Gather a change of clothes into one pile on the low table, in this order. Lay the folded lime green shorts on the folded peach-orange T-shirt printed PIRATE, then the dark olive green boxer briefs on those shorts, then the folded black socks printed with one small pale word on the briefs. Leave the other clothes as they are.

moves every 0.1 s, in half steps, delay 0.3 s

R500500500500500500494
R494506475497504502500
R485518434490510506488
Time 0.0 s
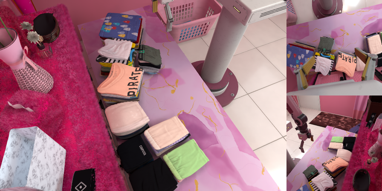C558 R513653451500600500538500407144

R479528393484516508500
R477534371480520510487
R476536362479522508500
R479536360477522509494
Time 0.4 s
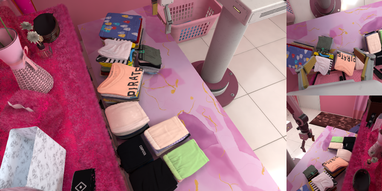C558 R511656441497600495533497406129

R485536357477524509500
R489536356477524509493
R493536356477526509500
R496536357476526507493
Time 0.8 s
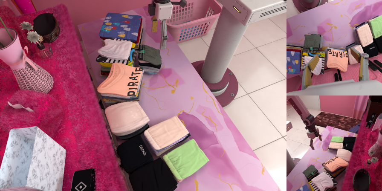C558 R508661423493599487523489403120

R501536356476526507500
R505538356475526506493
R512538356475528506500
R518540357475530506492
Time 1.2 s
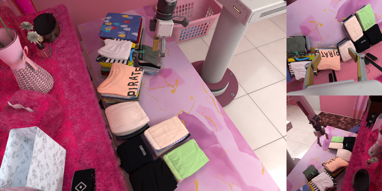C558 R507667399485596477509478403102

R524540360477530505500
R528542363477532505493
R535544363476532503500
R541546364476534503491
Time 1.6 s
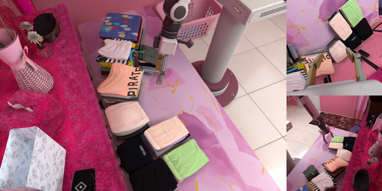C558 R510672380479593469497468405091

R547548367478536502500
R555550372478536502491
R564554378478538502500
R572558385478538499491
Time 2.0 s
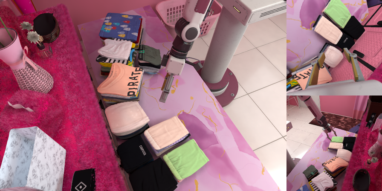C558 R516681358471588462479456413071

R583562395478540499500
R589566405478540499500
R597568417480542498500
R602572430481542500500
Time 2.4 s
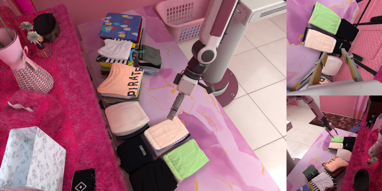C558 R525689343464584460465448422057

R609574444483542499500
R613578459485542498500
R615580474485542498500
R618580486487540498500
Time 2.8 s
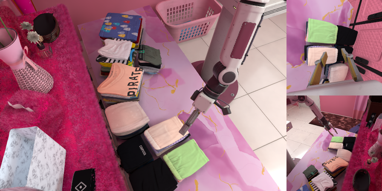C558 R542701330455580461447441440057

R598566496490532499500
R564542501494520499500
R530520503497510499500
hold
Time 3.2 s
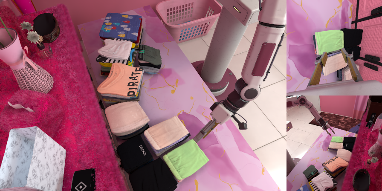C558 R558711328449579465436438454057

hold
hold
R501506497498500501500
R501536490494502509500
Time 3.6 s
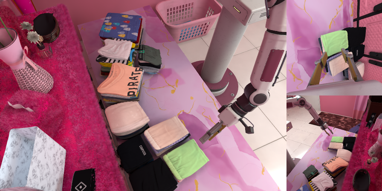C558 R562714328447578467434438458057

R502570480489506516500
R503594475488506522500
R503598475488506522500
R503582482489504516500
R502564492
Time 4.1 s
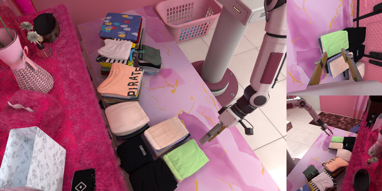C558 R562719326444575466436434461057

R502548496
R501540497497498502485
R495532496498498504500
R489524493497500507470
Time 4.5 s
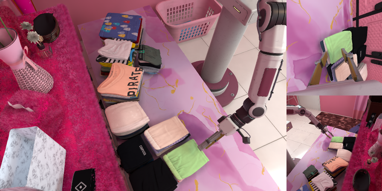C558 R562732324437568464441427466057

R485520491494500509500
R484516489494500509481
R482514490498500501500
R482512490503500493500
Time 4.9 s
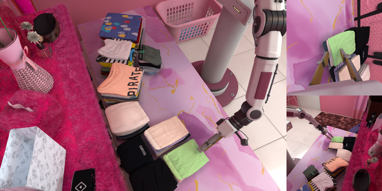C558 R561737323435566463443425467027

R486508492505500490500
hold
hold
R499500498500500500492
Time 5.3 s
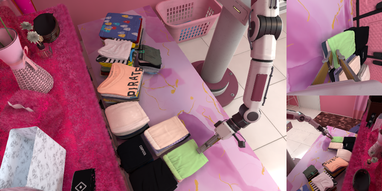C558 R558739322435566463443425467015

R499500498500500500492
R500500500500500500492
hold
hold
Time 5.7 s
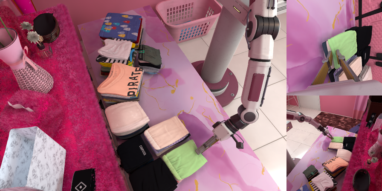C558 R558739321437568463441427466015

hold
hold
hold
hold
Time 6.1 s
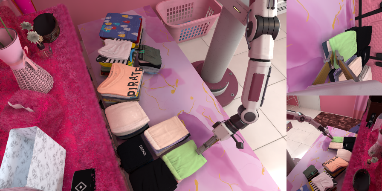C558 R558739321437568463441427466007

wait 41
R497496499
R493474497
R489448493498500501500
R484426489
R478414488499500503500
R472400485
R467388481499500503500
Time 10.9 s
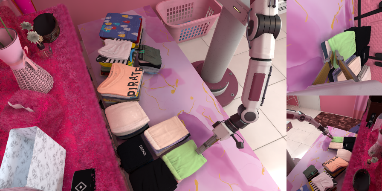C558 R557735320437568463441426466007

R460378477499500503500
R456372475498500504500
R454372474
R455370473499502506500
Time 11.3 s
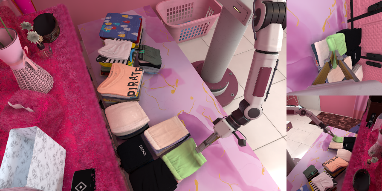C558 R553720318436567462442425467007

R455372473499502506500
R458376477
R468408482
R482446490
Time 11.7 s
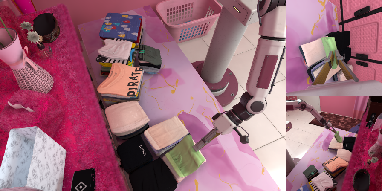C558 R545698313434565461444424467007

hold
hold
hold
hold
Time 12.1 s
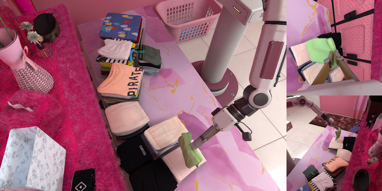C558 R541687311434564461445423468007

hold
hold
hold
hold
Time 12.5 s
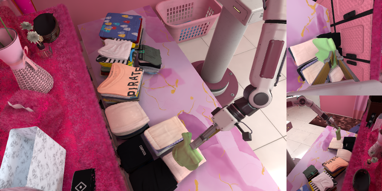C558 R541687311433564461445423468007

hold
R495496503
R489490509498502501500
R478480521498504501500
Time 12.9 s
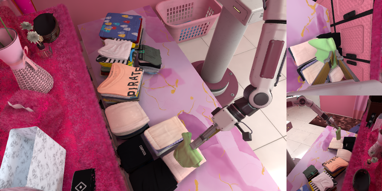C558 R541687311433564461445423468007

R466470533500506500500
R451460547500508500500
R439450557502512499500
R425440572502514499500
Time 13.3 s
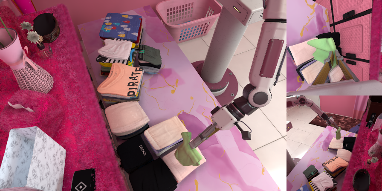C558 R540685313433563462445423469007

R412434582502516499500
R404432592502518499500
R399432595500520500500
R395438600500520500500
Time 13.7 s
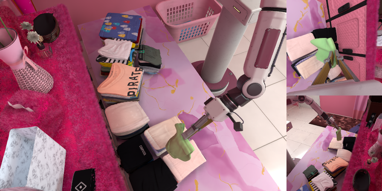C558 R530677322431564466443423472007

R393444601500520500500
R391452605502520499500
R391458605502520499500
R387464607502520499500
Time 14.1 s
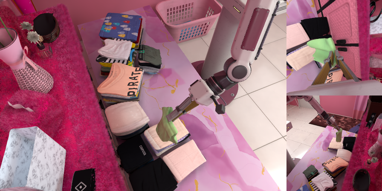C558 R515667336428564472440423477007

R387468607502520499500
R386472608502518499500
R386476608500518500500
R386480608500518500500
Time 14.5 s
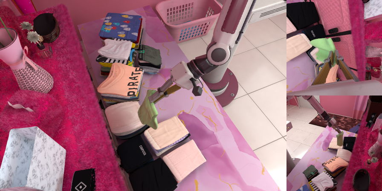C558 R496660354426565481437424484007

R386484608500520500500
R386486608500520500500
R386486608500520500500
R384490609500520500500
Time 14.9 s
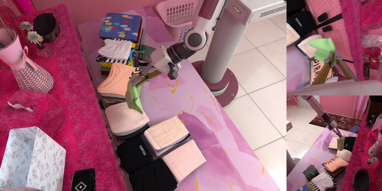C558 R481657369425565487436424489007

R384492609502518499500
R387498610502518499500
R389498606500518500500
R397502599500518500500
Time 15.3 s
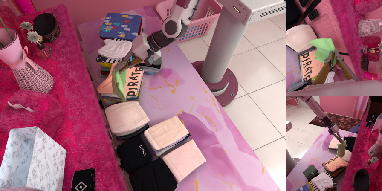C558 R461655388424565496435424496007

R406502591500516500500
R421502574500512500500
R436504560500510500500
R456518543
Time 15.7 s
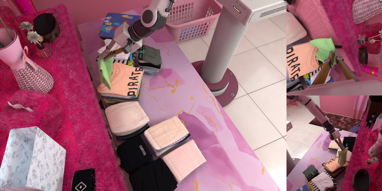C558 R447655401425566502434425502007

R477534531500506496500
R510548517500504493500
R544558506500502488500
R573564497499500487500
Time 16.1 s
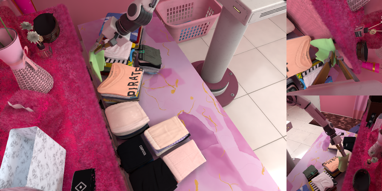C558 R437657411425566506434425505007

R592570493499500484500
R598584491498500482500
R598596491497500480500
R595606493497500480500
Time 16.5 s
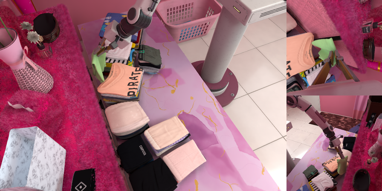C558 R443665412429570506430429506006

R592610493498500482500
R588610495499500487500
R586606494499500491500
R581604495
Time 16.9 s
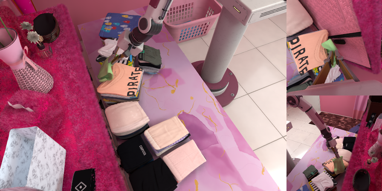C558 R458680410436577505424436507006

R577600495500500496500
R574596494
R570588495
R559572497
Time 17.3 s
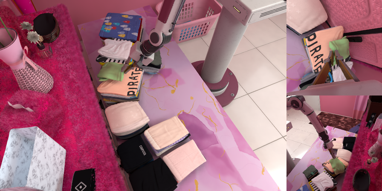C558 R471696410440580505421439507006

R545554496500500500520
R527532498
R515516498
hold
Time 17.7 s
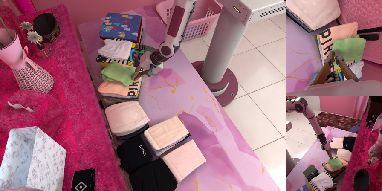C558 R481709409441580505420440507006

hold
hold
hold
hold
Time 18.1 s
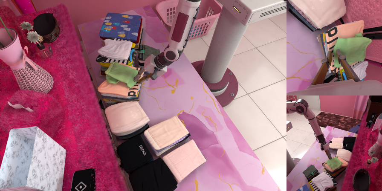C558 R484712408440580505420440507026

hold
hold
R503498501500500500512
R519488500
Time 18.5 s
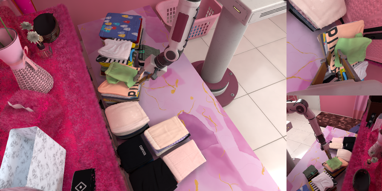C558 R484712408440580505420440507026

R537470499500500500517
R547436499
R548412510500500500519
R548416543500498500500
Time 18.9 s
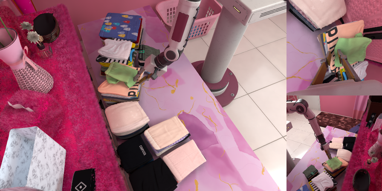C558 R485711408440580505420440507026

R550442584500496500500
R554472617502494499500
R556490632502494499505
R556498637500494500500
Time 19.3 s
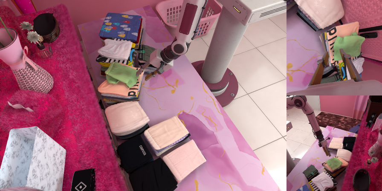C558 R492699411440580504420440507045

R556502640500494500500
R556508640500494500500
R554514638500494500504
R555526635500494500500
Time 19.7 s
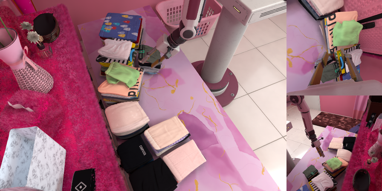C558 R500697431440580503420440504050

R554538633500494500500
R553554627500492500500
R548564616
R534554582
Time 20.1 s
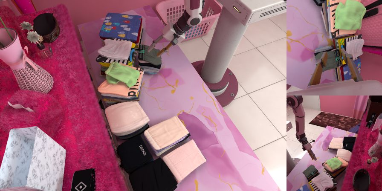C558 R510700454440580500420440501054

R519534547500498500500
hold
hold
hold
